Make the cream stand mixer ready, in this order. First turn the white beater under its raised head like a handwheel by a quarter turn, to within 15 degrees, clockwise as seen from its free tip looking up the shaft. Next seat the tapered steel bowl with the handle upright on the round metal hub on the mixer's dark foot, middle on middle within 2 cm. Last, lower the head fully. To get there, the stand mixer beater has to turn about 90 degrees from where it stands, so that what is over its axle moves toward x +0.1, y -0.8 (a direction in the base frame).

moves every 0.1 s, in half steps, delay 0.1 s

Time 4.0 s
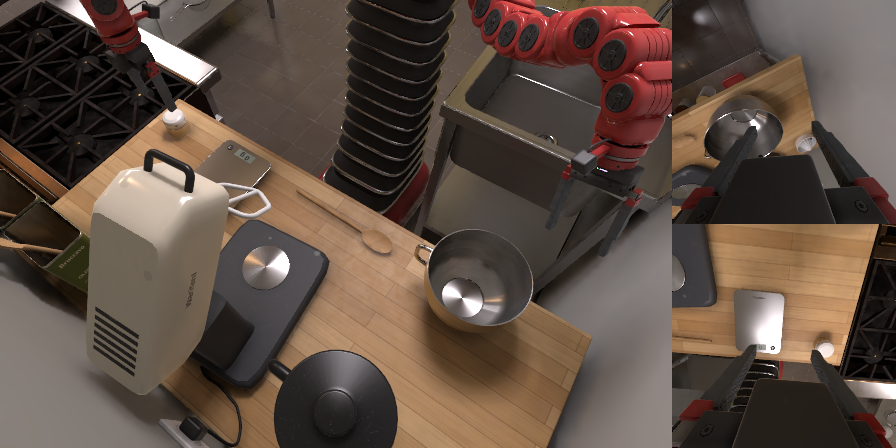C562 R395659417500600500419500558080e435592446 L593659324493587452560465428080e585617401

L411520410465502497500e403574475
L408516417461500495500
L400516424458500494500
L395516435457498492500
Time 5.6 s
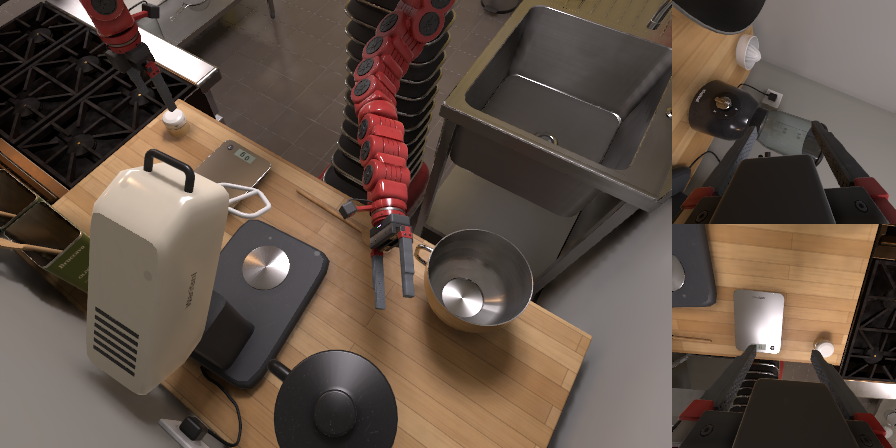C562 R395659417500600500419500558080e435592446 L512665305499500400542409500080e512668424

L400490577456510488500
L405488581456512488500e484552553
L407486584459514488500e488542548
L406484590459518488500e493538540
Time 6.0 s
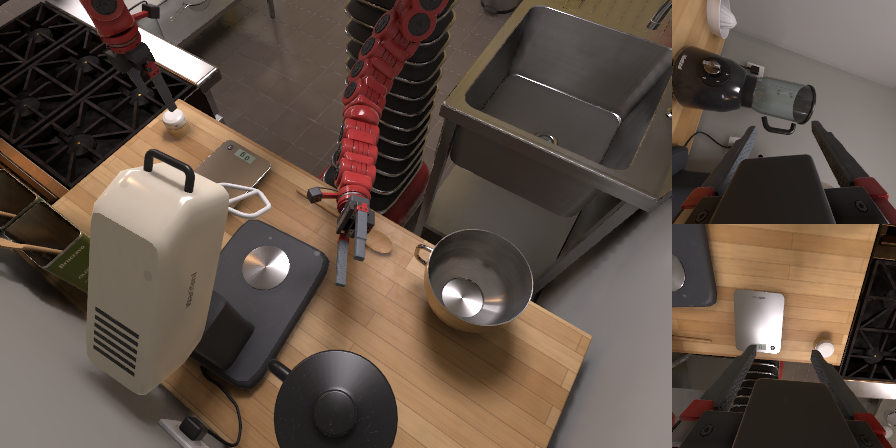C562 R395659417500600500419500558080e436592446 L496664318492477403537409518080e510677433

L410484592459518488500e499536534
R501498502 L412486596458518487500
L413486597461520487500
L415484601461520487500
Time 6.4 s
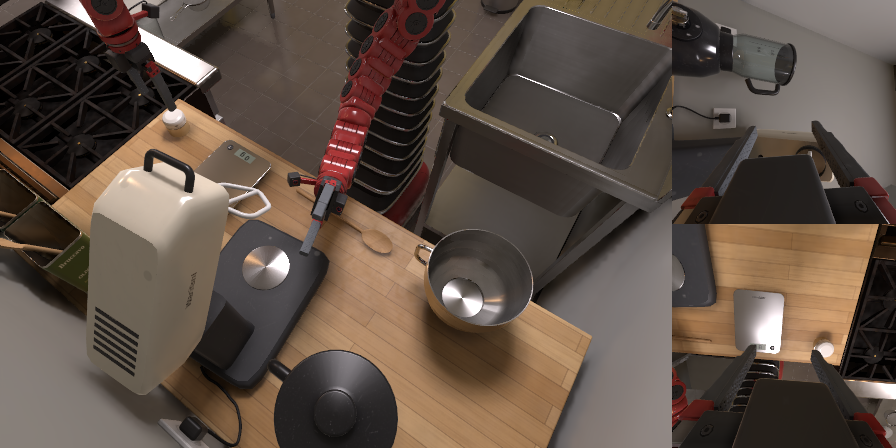C562 R395659417500600500419500558080e435592446 L479661335479455413533413537080e508683441

L421484595462520489500
L430488586466518489500
L448490567473514491500
L464492547481510493500
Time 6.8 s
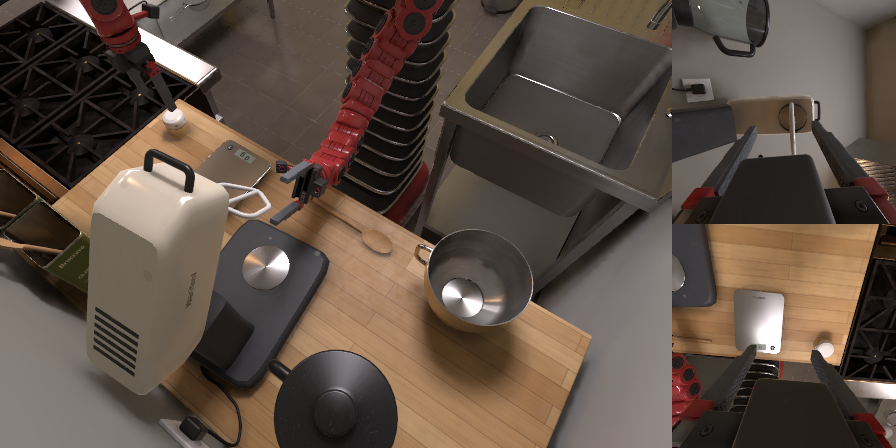C562 R395659417500600500419500558080e435592446 L464659353465439429531421553080e509689445

L479494530488506496500
L489498517
L495498508497502499500
hold
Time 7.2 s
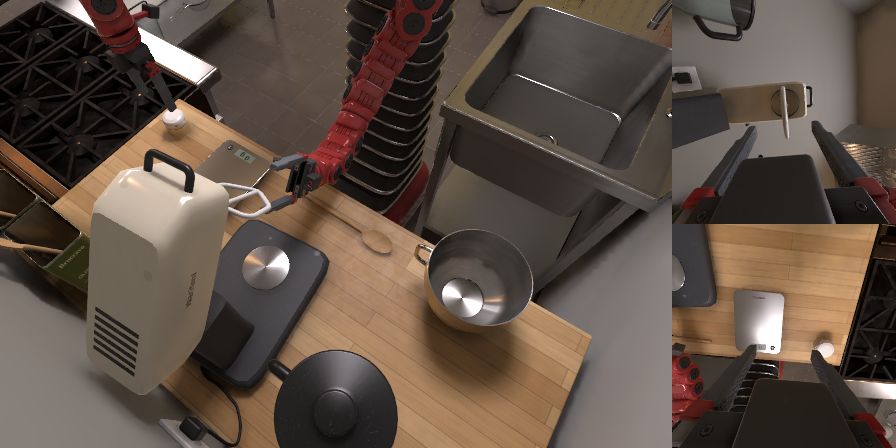C562 R395659417500600500419500558080e435592446 L461658356462436433531423556080e509689445

hold
hold
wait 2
L502496506
L502494506
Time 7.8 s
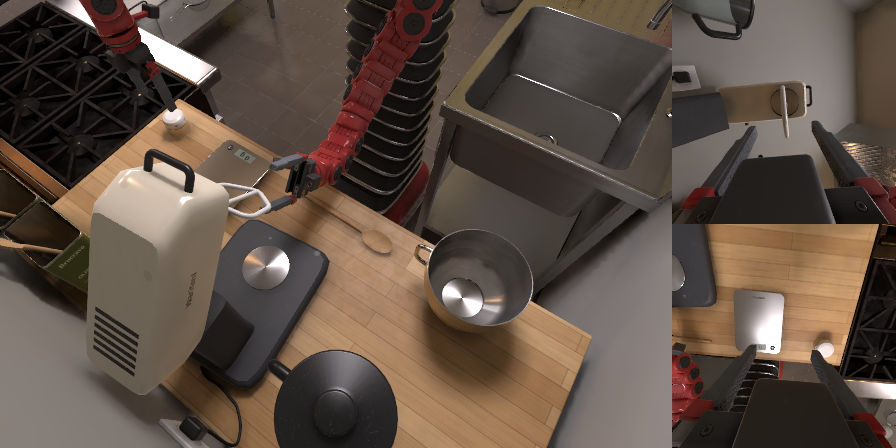C562 R395659417500600500419500558080e435592446 L461658356462436433532423556080e509689445

hold
hold
hold
L497492495500500500494
L491482487500500500476
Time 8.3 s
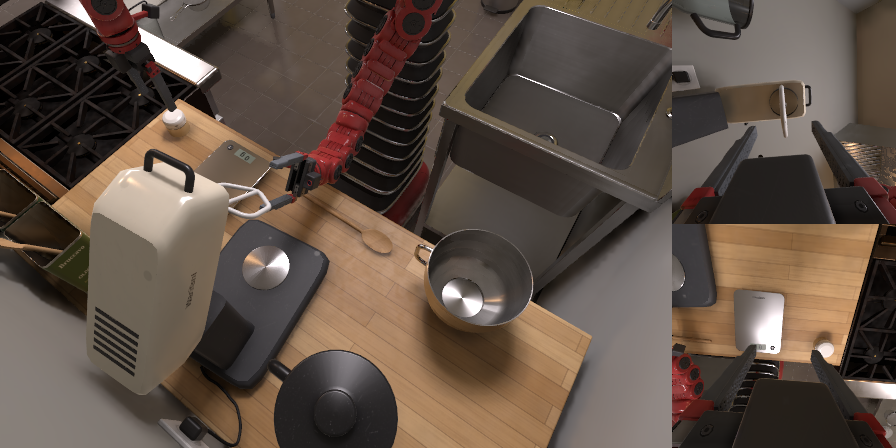C562 R395659417500600500419500558080e435592446 L461658357462436433532423556080e509689445

L483468473
L476456463500500500465
L473448455
L473448455499498498488
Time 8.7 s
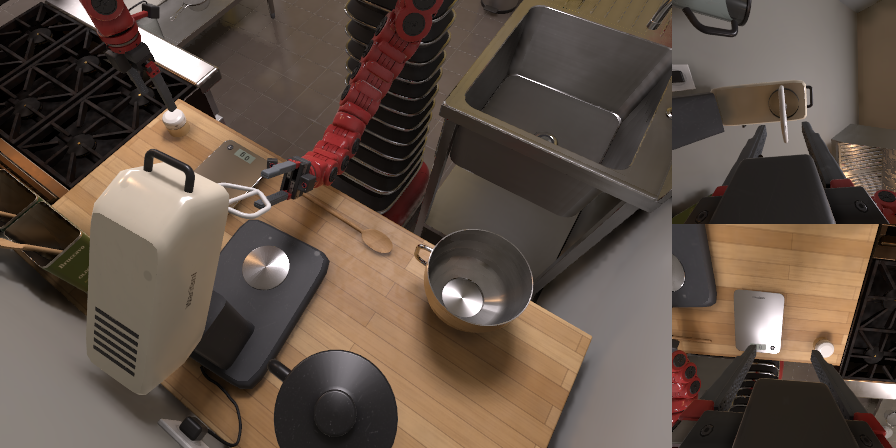C562 R395659417500600500419500558080e435592446 L457652351462435434532424556038e506685438

L477456465501498497500
L485468477
L492484491
hold
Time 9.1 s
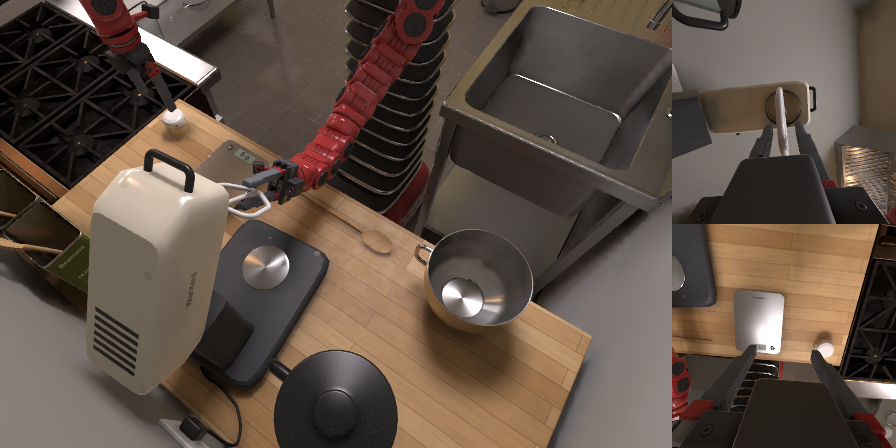C562 R395659417500600500419500558080e436592446 L453645345463436433531424557032e504681433

hold
L501498502500500500468
hold
hold
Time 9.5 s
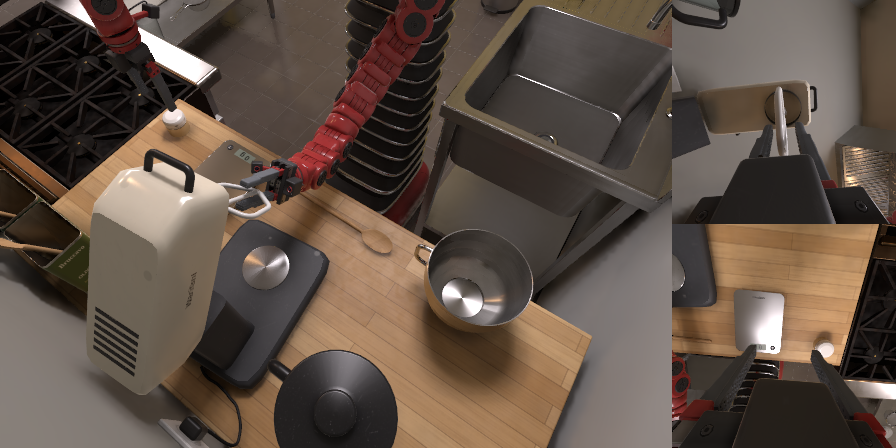C562 R395659417500600500419500558080e436592446 L453645344462436433531423556028e504681433

L502496503
hold
hold
L503492505495492492500
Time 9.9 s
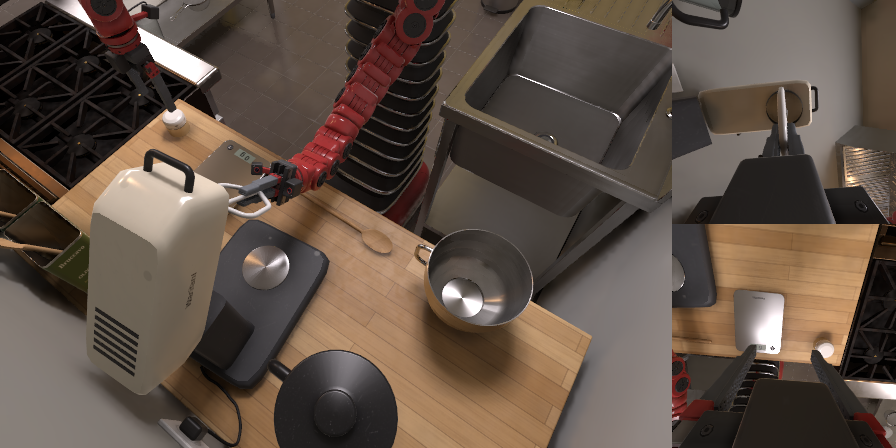C562 R395659417500600500419500558080e436592446 L453645344462436433531423556009e504681433

L503492505486478478500
L503492505474458457500
L503492505464440437500
L503492505458428425500
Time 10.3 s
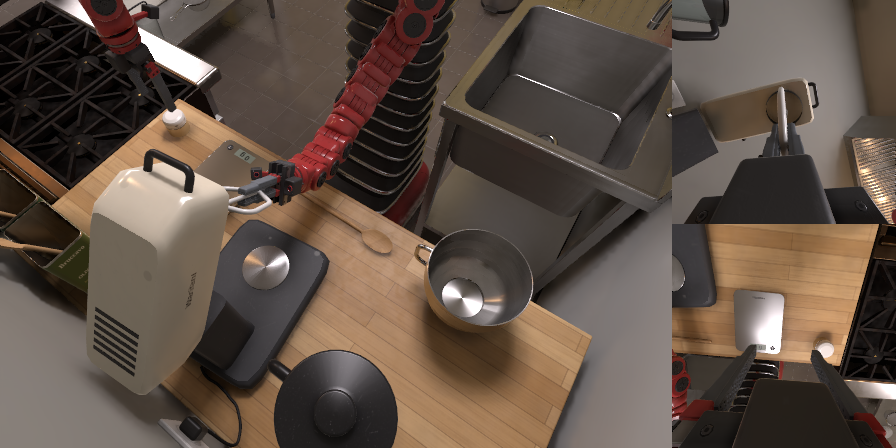C562 R395659417500600500419500558080e436592446 L453645344462436433505427568009e504681433

L503492505455424420500
L502492506455422420500
L502492506455424420500
L502492506460432428500
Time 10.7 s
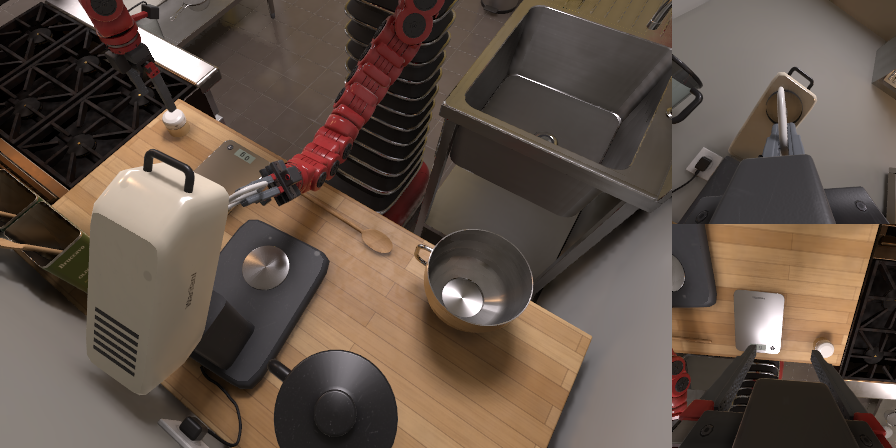C562 R395659417500600500419500558080e436592446 L453645344463436433439463570009e504681432

L502492506468446444500
L502492506479466464500
L502492506491482482500
L502492506497494495519
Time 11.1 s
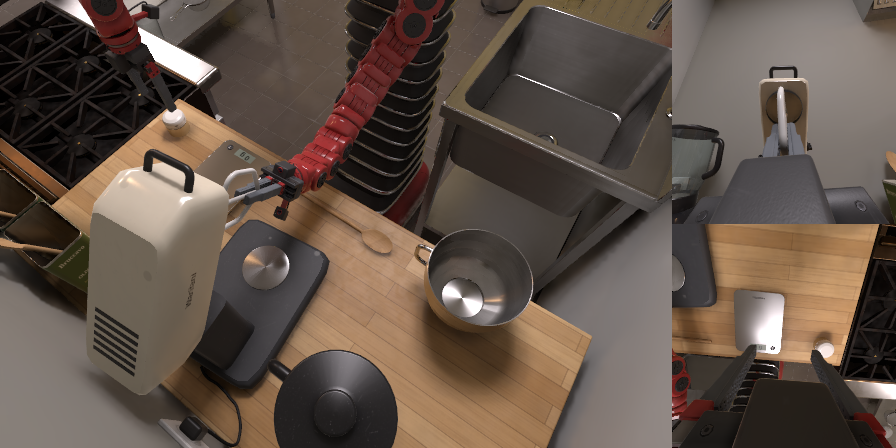C562 R395659417500600500419500558080e436592446 L453645344462436433413499550009e504681432

hold
hold
hold
hold
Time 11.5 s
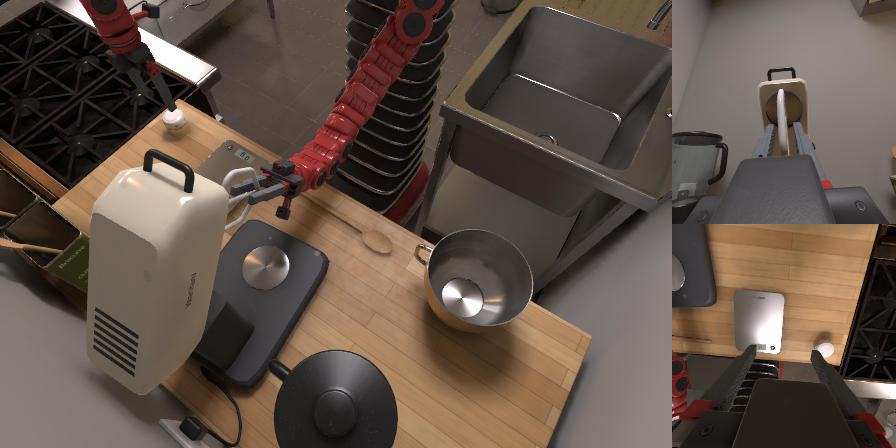C562 R395659417500600500419500558080e436592446 L453644344463435433413500549028e504681433

hold
hold
hold
hold
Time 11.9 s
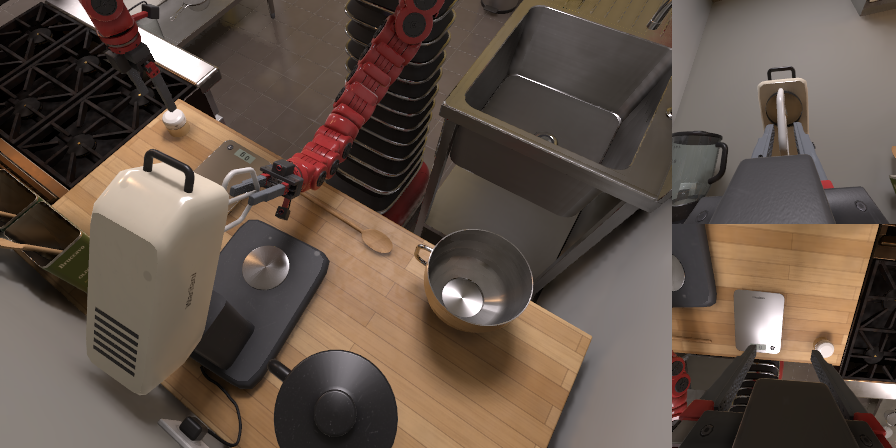C562 R395659417500600500419500558080e435592446 L453644344463436433413500549028e504681433

L506506513500500500506
L514520525500500500521
L524540544
L537554557502498499540
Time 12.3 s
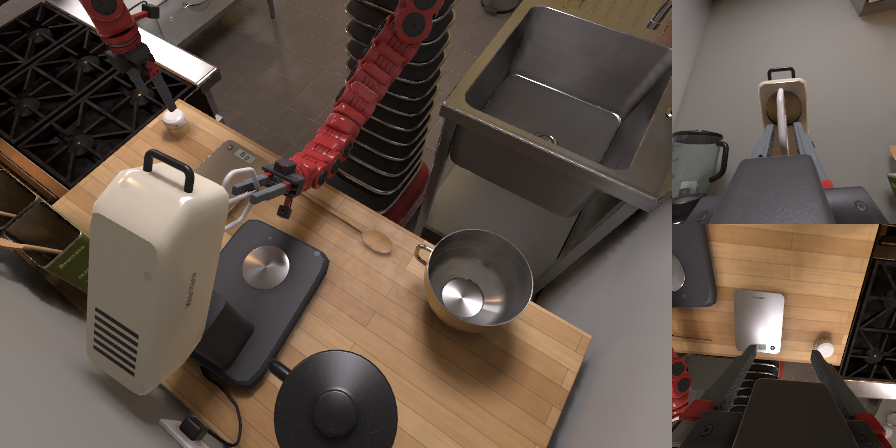C562 R395659417500600500419500558080e435592446 L454647347462436433413500549028e505684437

L550560551510496501540
L557564532522492500540
L562554503532488501529e505508566
L561550484539488501500e498496556
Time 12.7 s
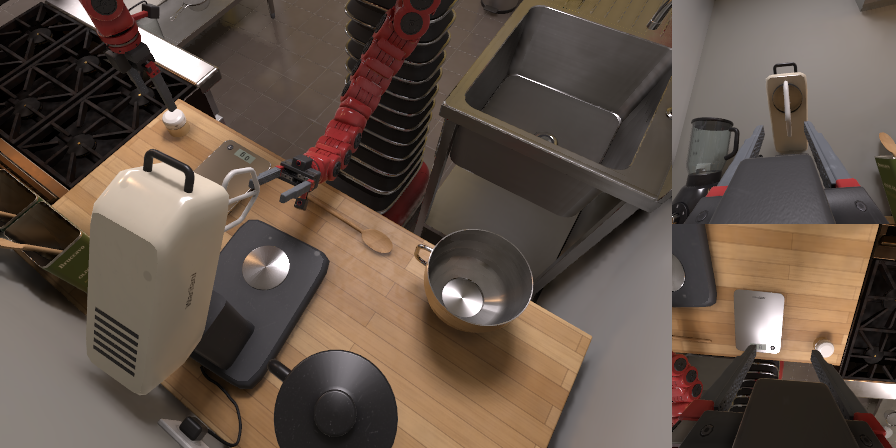C562 R395659417500600500419500558080e435592446 L463660354463444426412496547069e509689452

L564540473542486502500
L565534472542484502500
L566530474542482502500
L566528476544482502500
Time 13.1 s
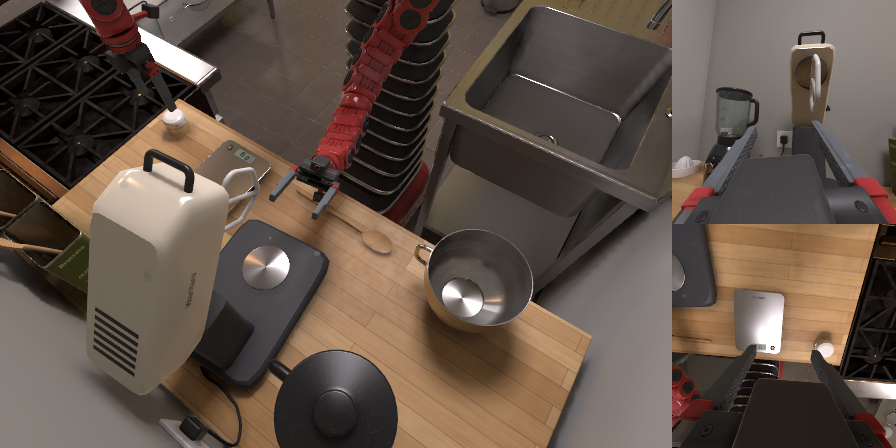C562 R395659417500600500419500558080e435592446 L475667349470465411408486537080e510688459

L564524477544480502500
L564522477543480503500
L562520478542478502500
L562520481542478502500
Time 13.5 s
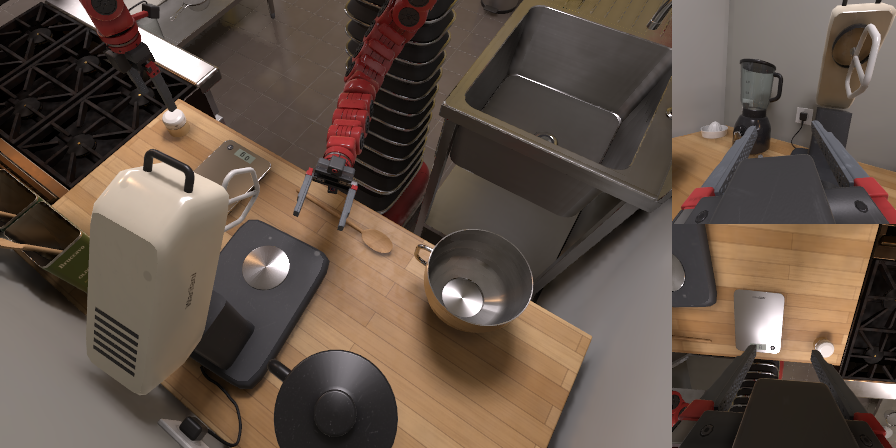C562 R395659417500600500419500558080e435592446 L487673345480491402405477522080e510684460

L562516486542478502500
L560516490543478503500
L561512491543476503500
L559514495542476502500
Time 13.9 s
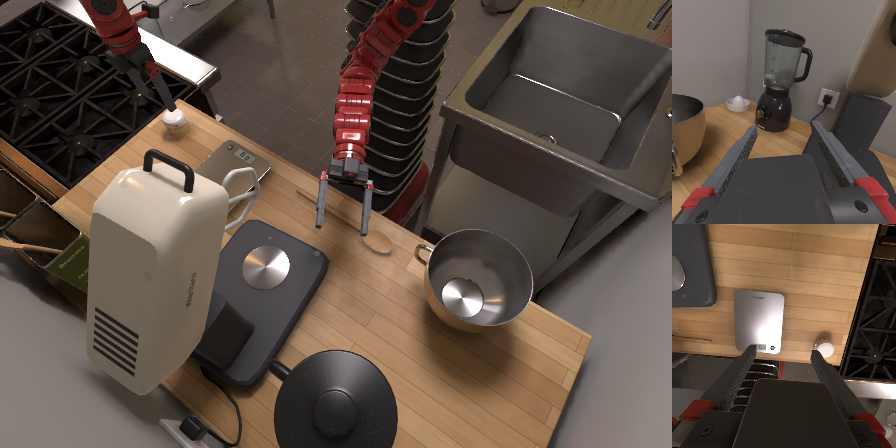C562 R395659417500600500419500558080e435592446 L498677342493517402404473503080e505675457

L559514500542476502500
L559512502542476502500
L557510506542476502500
L556506509542476502500
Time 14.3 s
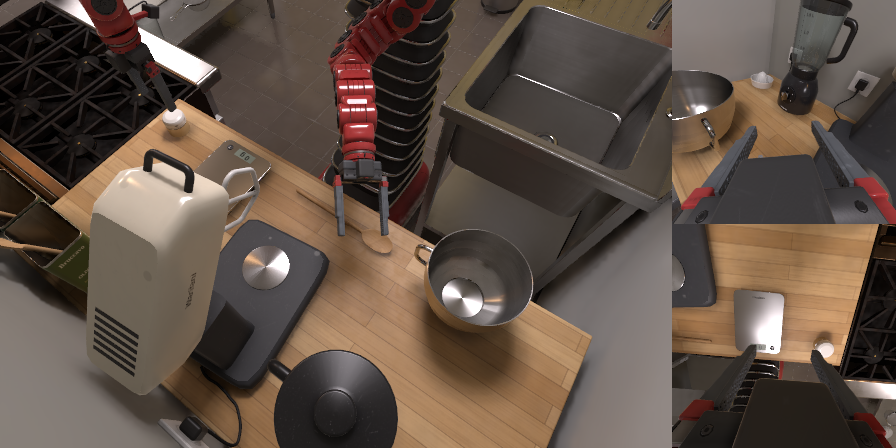C562 R395659417500600500419500558080e435592446 L507679341505538408405473484080e500667452

L556506513542476502500
L555502514539476501500
L555504519539476501500
L556500521540476503500
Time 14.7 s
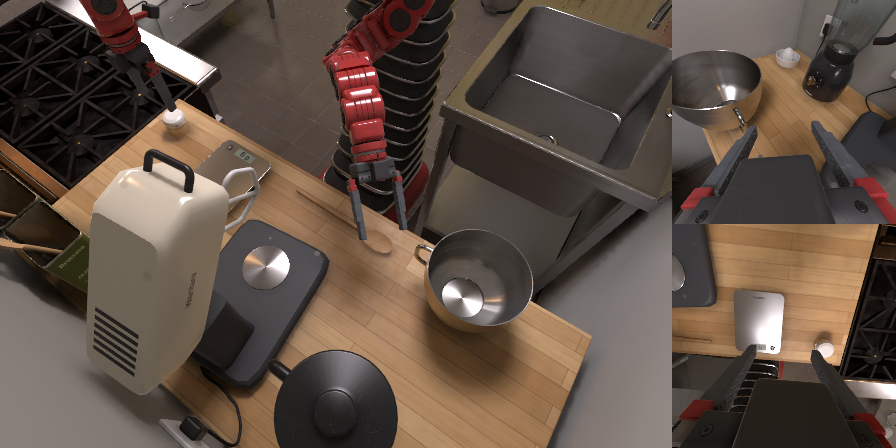C562 R395659417500600500419500558080e435592446 L517682343517560422409479464080e498660442

L556500523542476502500
L554498524542476502500
L549500523537478502500e507452431
L542498520530482502500e505450442
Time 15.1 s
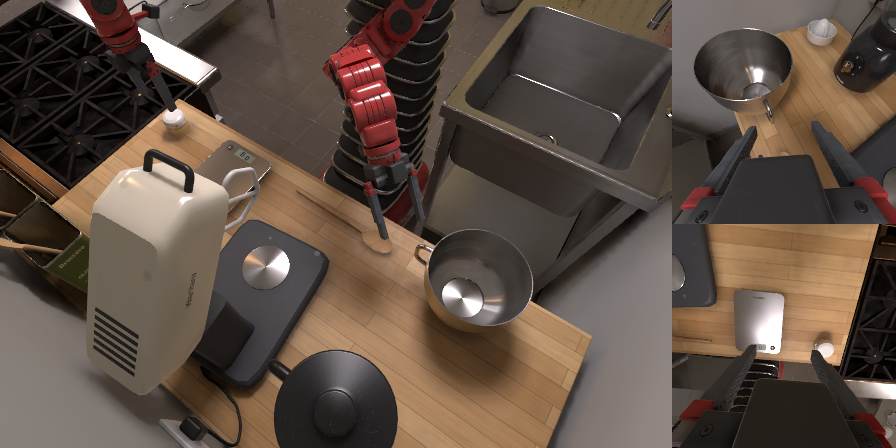C562 R395659417500600500419500558080e435592446 L527683347527578443416490446080e499653428

L531496518523488502500e505462461
L520494513514492500500e503472472
L511496510510494501500e501478483
Le500488493
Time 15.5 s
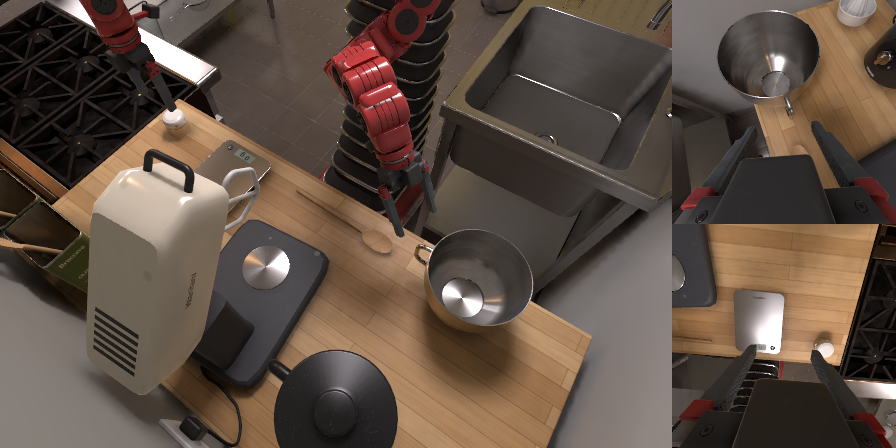C562 R395659417500600500419500558080e435592446 L534683350532586460422499437080e500645420

hold
hold
hold
L504506499e502498499
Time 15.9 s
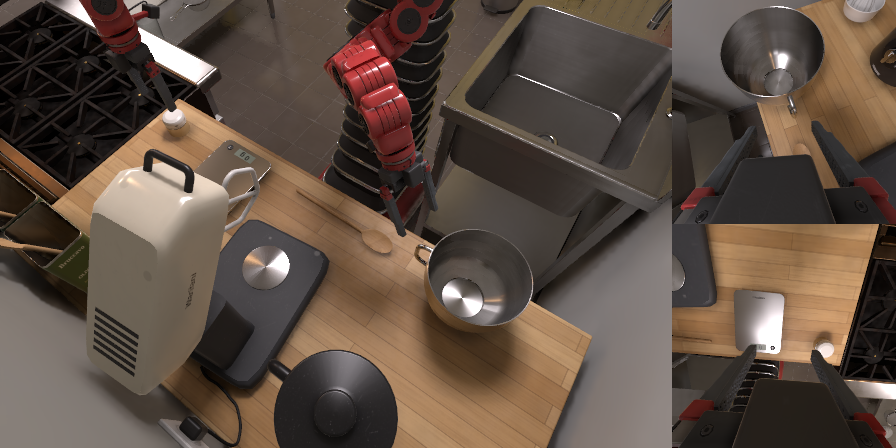C562 R395659417500600500419500558080e435592446 L534682350532587461423500437080e500644420

L508518495e504498502
L516536487e515508497
L520548480e524522494
L524560475e533534488
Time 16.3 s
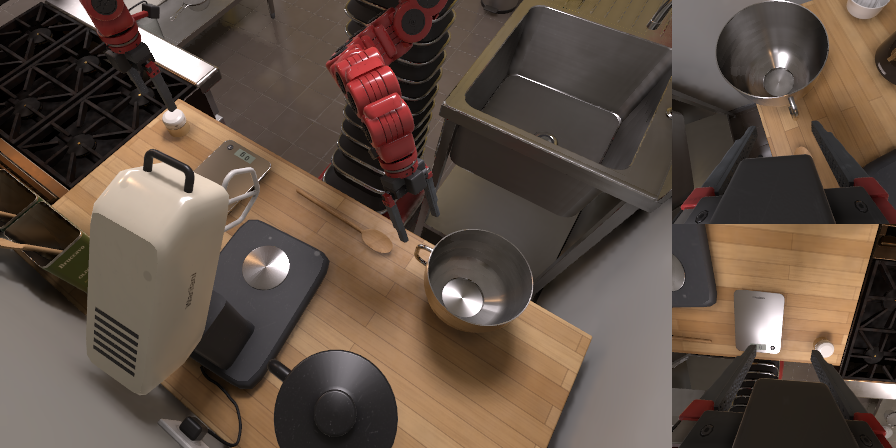C562 R395659417500600500419500558080e436592446 L536688348532587462423501437080e501645420

L523562473e536536486
L525566472e538538485
L526564474498502501484
L527554483
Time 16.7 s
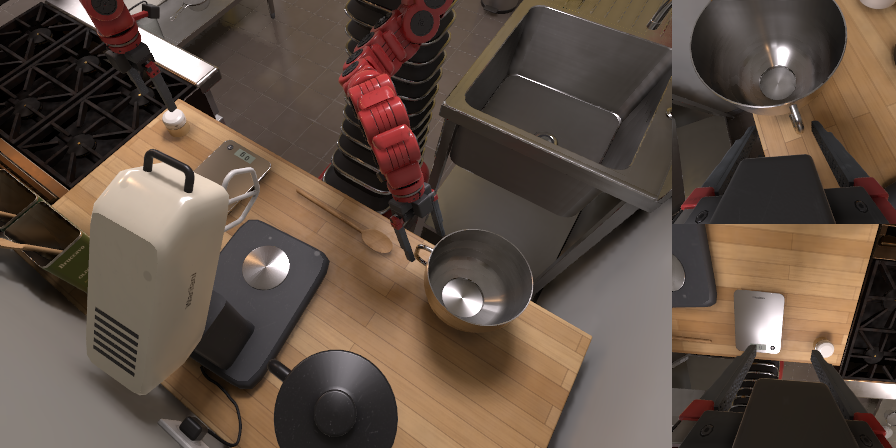C562 R395659417500600500419500558080e435592446 L541700343532587462423501436080e508651417

L527538490498502501467
L524520501
L520508506498500501490
L513500508
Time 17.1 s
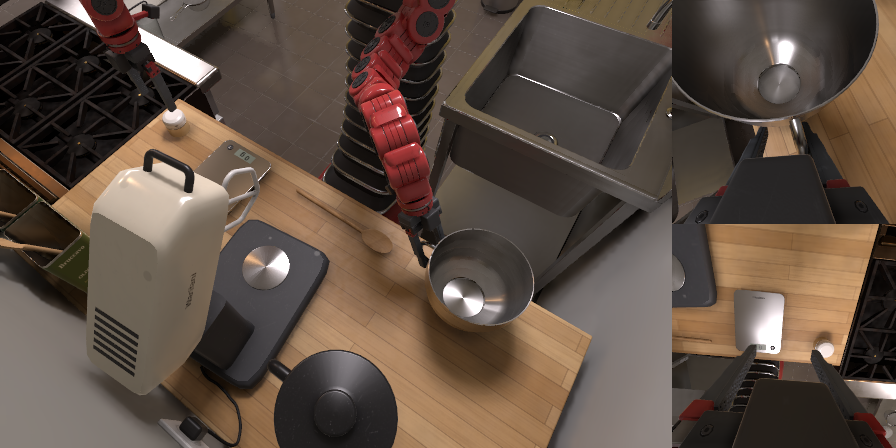C562 R395659417500600500419500558080e435592446 L546707341532587462422501437041e513656415

L509496506
hold
L503496501
hold
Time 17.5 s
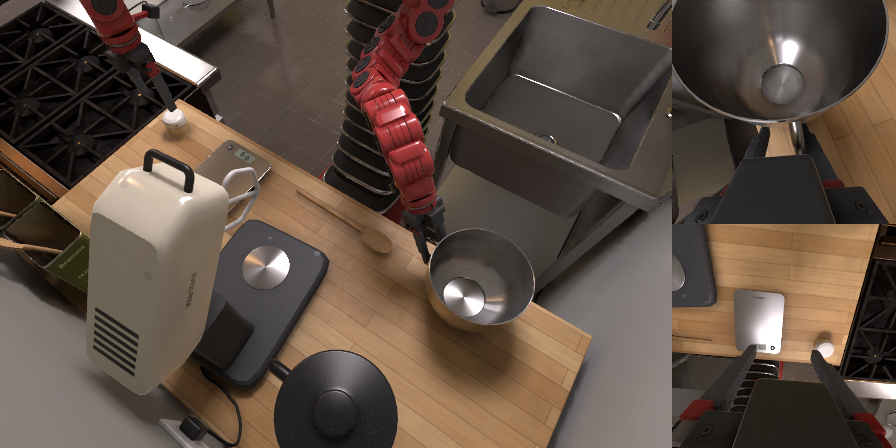C562 R395659417500600500419500558080e435592446 L547707342531587461422500437041e514656416

hold
hold
L499496503500500500460
hold
hold
